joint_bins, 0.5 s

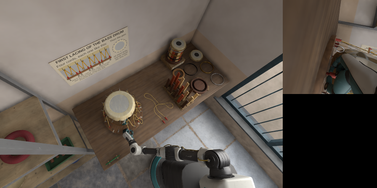R joints 27 8 26 -83 -54 55, 489 -464 32, -26 -84 -47, 94 -34 8, 2, tips 18 34 106, 19 57 108, 6 45 64, -10 43 57, -22 41 52. Torso joints 400. Base. Camera 437 -241 1405, -6 -38 -92, -100 7 3

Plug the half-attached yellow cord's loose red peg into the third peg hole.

131 128 120 124 129 134 0 127 128 127 128 128 128 128 128 128 128 128 128 128 128 128 128 128 128 128
